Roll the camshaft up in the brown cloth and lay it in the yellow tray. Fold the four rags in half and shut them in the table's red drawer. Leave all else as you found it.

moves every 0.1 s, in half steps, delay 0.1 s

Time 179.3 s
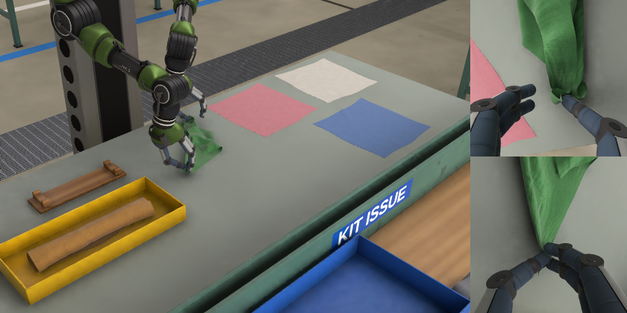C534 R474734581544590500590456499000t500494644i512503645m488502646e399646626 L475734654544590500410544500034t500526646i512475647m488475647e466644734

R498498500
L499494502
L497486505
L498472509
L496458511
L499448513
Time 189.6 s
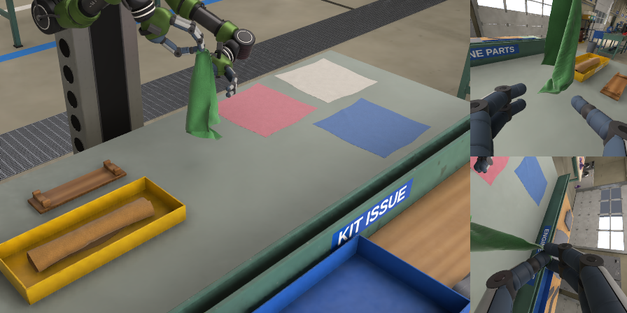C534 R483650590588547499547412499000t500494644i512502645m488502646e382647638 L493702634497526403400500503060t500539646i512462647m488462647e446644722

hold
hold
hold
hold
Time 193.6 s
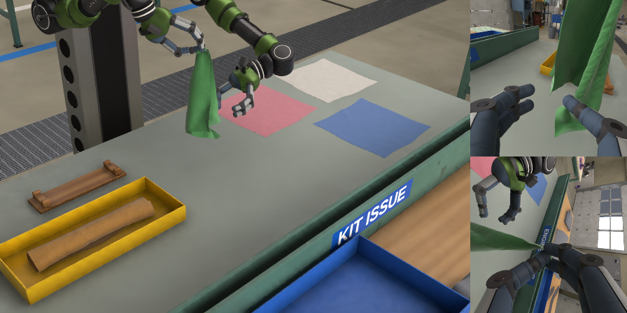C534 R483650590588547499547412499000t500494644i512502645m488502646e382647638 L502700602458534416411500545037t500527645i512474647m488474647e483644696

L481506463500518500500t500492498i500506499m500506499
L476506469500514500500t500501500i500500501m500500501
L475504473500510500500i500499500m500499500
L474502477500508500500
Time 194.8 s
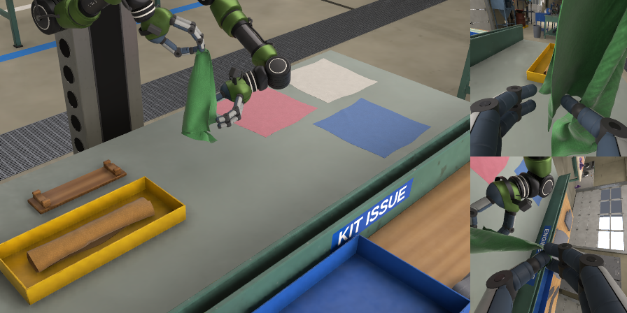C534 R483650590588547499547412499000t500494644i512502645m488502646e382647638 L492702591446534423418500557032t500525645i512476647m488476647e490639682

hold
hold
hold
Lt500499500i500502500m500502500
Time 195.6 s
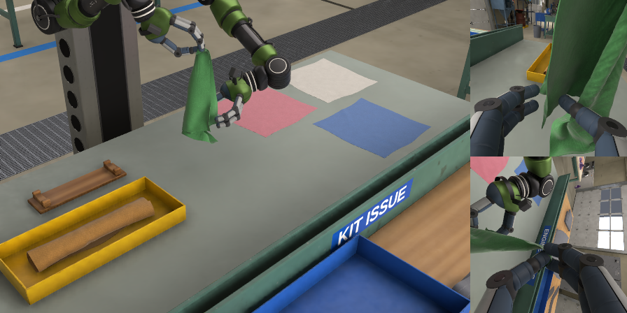C534 R483650590588547499547412499000t500494644i512502645m488502646e382647638 L493702591446534423418500557024t500522645i512480647m488480647e490639682

Lt500496500i500505500m500505500
Lt500495500i500505500m500505500
Lt500494500i500505500m500505500
Lt500495500i500505500m500505500
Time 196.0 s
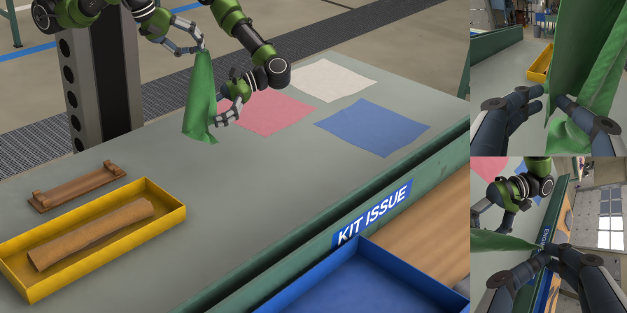C534 R483650590588547499547412499000t500494644i512502645m488502646e382647638 L492702591446534423418500557014t500516646i512486647m488486647e490639682

Lt500495500i500505500m500505500
Lt500495500i500505500m500505500
Lt500495500i500505500m500505500
Lt500495500i500505500m500505500
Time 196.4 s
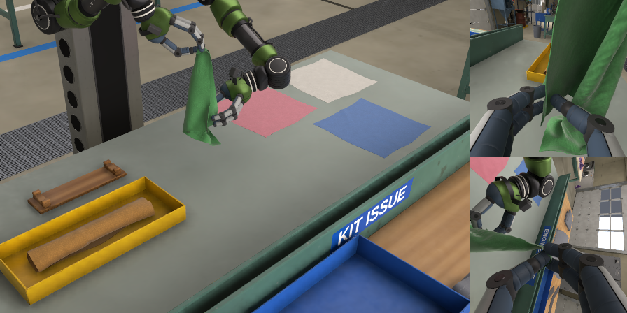C534 R483650590588547499547412499000t500494644i512502645m488502646e382647638 L492702591446534423418500557002t500510646i512492647m488492647e490639682

Lt500495500i500505500m500505500
Lt500494500i500506500m500506500
Lt500493499m500506499
Lt500487494i500510495m500511495
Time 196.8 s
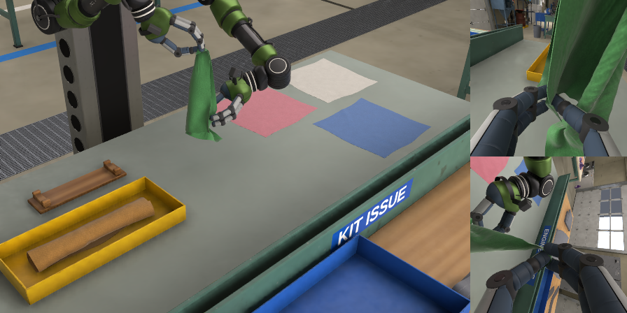C534 R483650590588547499547412499000t500494644i512502645m488502646e382647638 L493702591446534423418500557000t500508647i512495648m488494648e490639682

Lt500474485i500521489m500521489
Lt500465475i500529482m500530482
hold
hold
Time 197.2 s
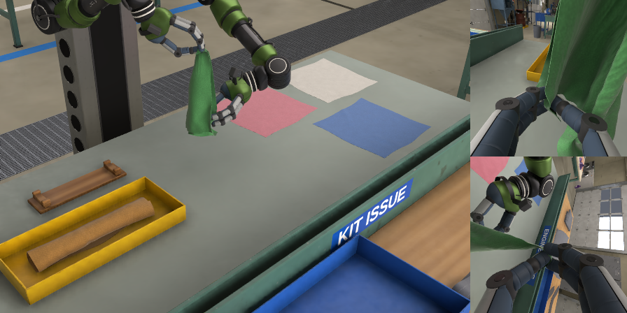C534 R483650590588547499547412499000t500494645i512502645m488502646e382647638 L493702591446534423418500557000t500505646i512497647m488495648e490639682

Li500526484
hold
hold
hold
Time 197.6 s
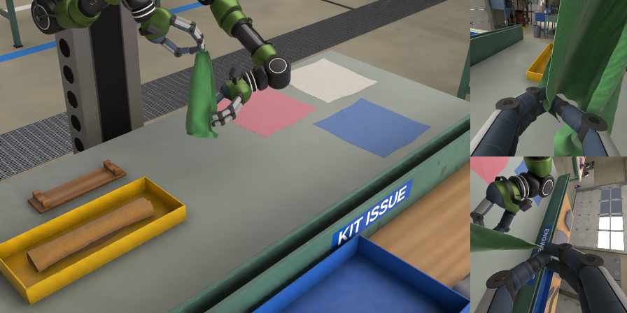C534 R483650590588547499547412499000t500494645i512502645m488502646e382647638 L493702591446534423418500557000t500505646i512498647m488495648e490639682

hold
hold
hold
hold
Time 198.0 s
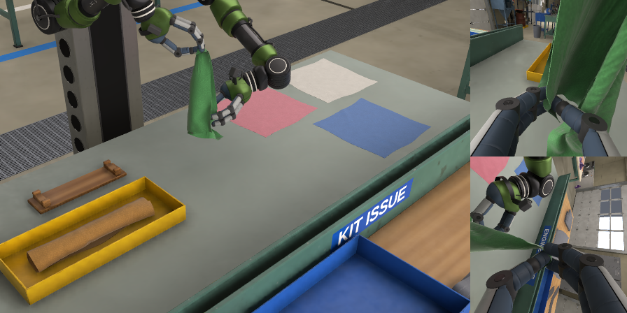C534 R483650590588547499547412499000t500494645i512502645m488502646e382647638 L492702591446534423418500557000t500505646i512498647m488495648e490639682

hold
hold
hold
hold
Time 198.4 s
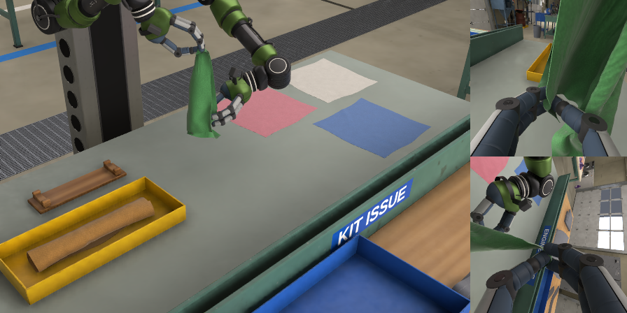C534 R483650590588547499547412499000t500494645i512502645m488502646e382647638 L493702591446534423418500557000t500505646i512498647m488495648e490639682

hold
hold
hold
R500498498500502500500 L505496505502498493500
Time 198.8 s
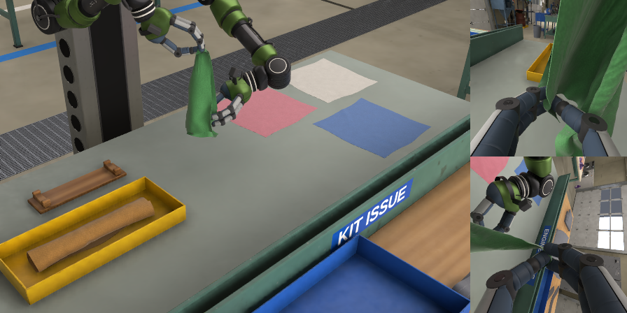C534 R483650590588547499547412499000t500494645i512502645m488502646e382647638 L493702591446534423418500557000t500505646i512498647m488495648e490639682

R498498492500506502500 L514492509504496489500
R499498488500510502500 L521488511506494482500
R499498486501512504500 L526484514507494478500
R500498484501514504500 L528482516508494475500
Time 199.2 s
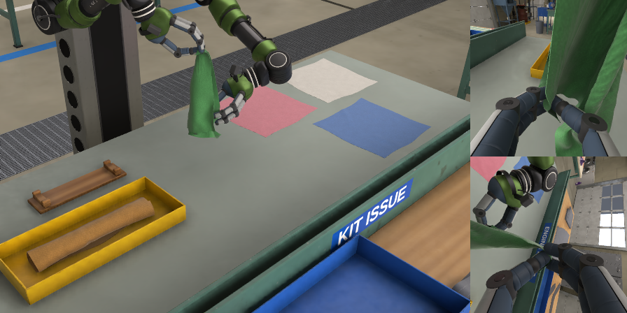C534 R483650588588547496547412498000t500494644i512502645m488502646e382647638 L495701592450538423417503556000t500505646i512498647m488495648e488640685

R500500482503516503500 L533480519508492473500
R501502479503518505500 L535476518509492469500
R501504477503520505500 L538474520509490467500t500468477
R502506475501520506500 L540470519510490465500
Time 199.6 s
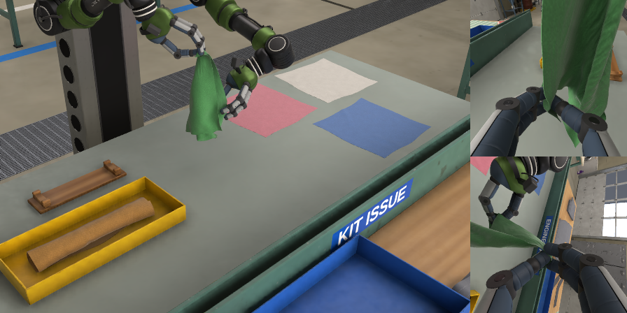C534 R484650585586550490549413492000t500494644i512502645m488502646e384647637 L500698595459549423416513553000t500504646i512498647m488495648e484643691

R503508477501522506500 L540468521512488464500
R504510474501522506500 L540466521512488462500
R507512476502524508500 L542462521513488460500
R506514474502524508500 L542460519513488460500
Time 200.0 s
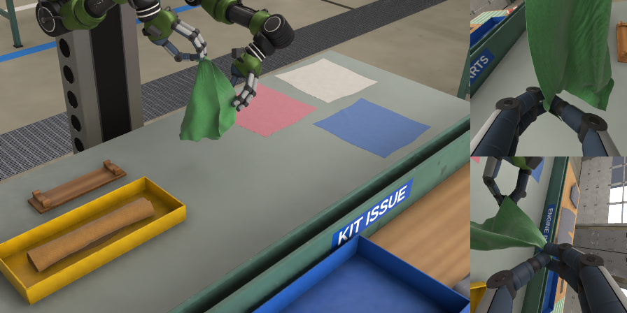C534 R484651580582553479551415485000t500494644i512502645m488502646e386647635 L508693598478562425417529548000t500504645i512498647m488495648e479645696

R509514475504524507500 L541458517513488458500
R510516475503524505500 L539458517513488458500
R511518479503524505500 L537456516513488458500
R514520480502524508500 L536454514513486458500
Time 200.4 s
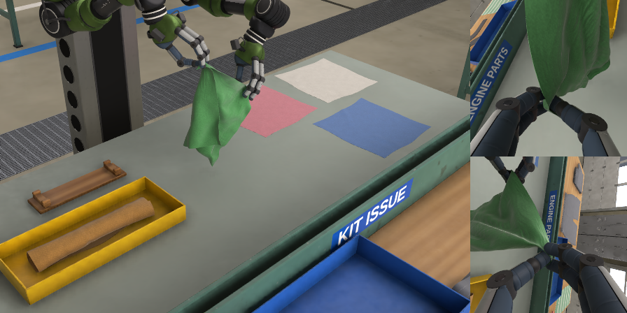C534 R486654575576557469551418476000t500494644i512503645m488502646e389647633 L516687601498570429423544546000t500504645i512498647m488495648e476646700

R514520482502524508500 L534454514513486460500
R517520484502522508500 L531454511513488460500
R517522484501522506500 L529454510513488460500
R518520488501522506500 L527454508512488462500
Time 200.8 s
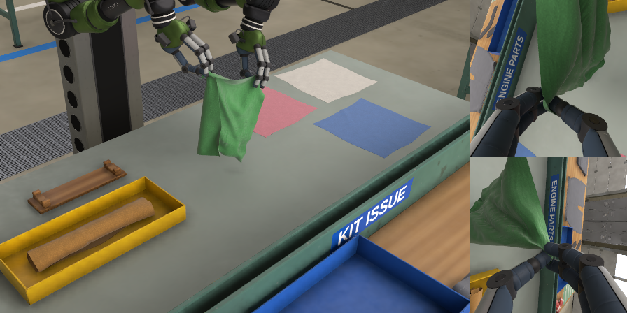C534 R489658572569560460551420468000t500495644i512503646m488502646e392647631 L522679603520573435432558544000t500504645i512498647m488495648e474646701

R518522488503522505500 L524456507510488465500t500469478
R519520491503520505500 L522458505511490467500
R519520491503518505500 L519462504511492469500
R515518494501516504500 L517464502510492471500
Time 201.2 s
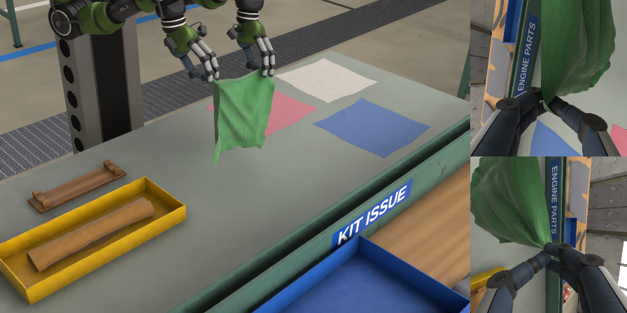C534 R492662569562563453550422461000t500495644i512503646m488502646e396646629 L527672604538571441442568544000t500504645i512498647m488495648e473646700

R515516494501514504500 L515468501508492473500
R514514497501512504500 L510470500507492476500
R512512499501510504500 L508474500506494480500
R508506500500508502500 L504484501503496487500
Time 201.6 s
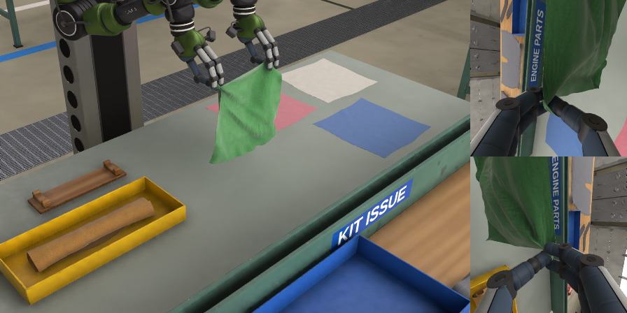C534 R494665568556565449548424456000t500495644i512503646m488502646e400646627 L530667604551567447450574545000t500504645i512498647m488495648e473646699

hold
hold
L499498502
hold
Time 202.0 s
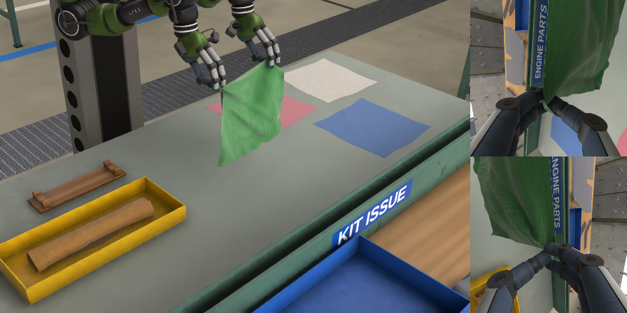C534 R495666568554566447548424455000t500495644i512503646m488502646e401646627 L530666604555566448453575545000t500503645i512498647m488496648e472646698

hold
hold
hold
hold
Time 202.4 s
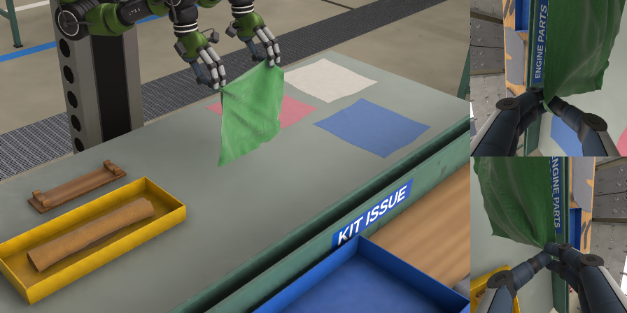C534 R495666568554565447547424455000t500495644i512503646m488502646e401646627 L530666605555566448453575545000t500503645i512498647m488496648e472646698

hold
hold
hold
hold
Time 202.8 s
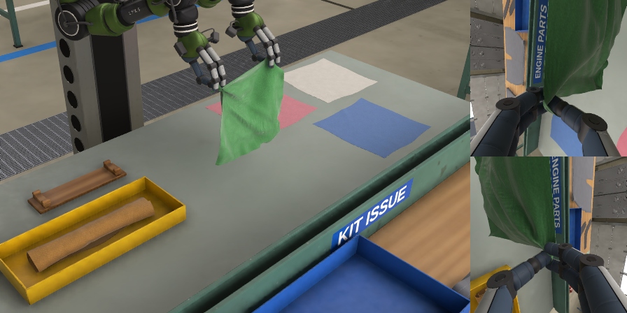C534 R495666568554566447547424455000t500495644i512503646m488502646e401646627 L530666604555566448453575545000t500503645i512498647m488496648e472646698

hold
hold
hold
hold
